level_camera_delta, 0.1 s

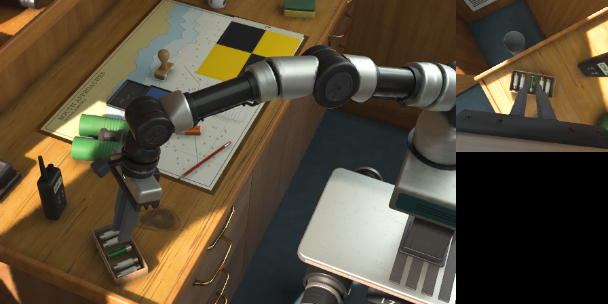R -165 1051 812, -22 97 -13, -49 0 87, 20. Camera 1131, 3 71 70, 100 -4 0

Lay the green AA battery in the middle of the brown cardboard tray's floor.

R513464505500501500527
